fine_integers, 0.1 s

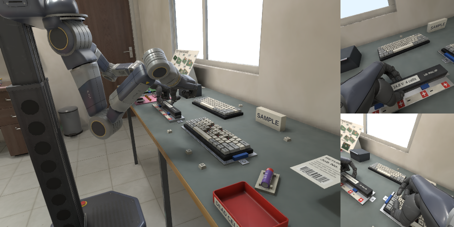R 429 -270 141, 10 44 -89, 96 20 20, 5, tips 17 32 106, 18 62 108, 6 43 74, -10 40 66, -22 39 60. L 457 2 43, 0 -42 -91, -100 -1 0, 25, tips 15 -27 124, 24 -67 125, 6 -67 125, -10 -40 63, -21 -39 56. Base. Camera 131 -990 363, 30 89 -34, 93 -35 -8
42910,-27024,14057,-17622,-22739,-6214,507,1737,3245,10623,1784,6153,10812,640,4350,7448,-1004,4002,6609,-2158,3863,5973,45749,242,4251,19910,-19739,4298,2500,1467,-2729,12405,2391,-6709,12524,600,-6748,12517,-959,-4014,6282,-2078,-3941,5619,0,0,0

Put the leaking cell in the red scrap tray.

42814,-26997,14133,-17648,-22748,-6242,540,1731,3222,10588,1734,6202,10773,642,4383,7421,-1012,4001,6634,-2118,3883,6000,45730,232,5312,19876,-19753,4390,1000,1902,-5897,11114,2175,-4936,11935,600,-5048,11817,-961,-4016,6050,-2078,-3941,5419,-10,-2,-1
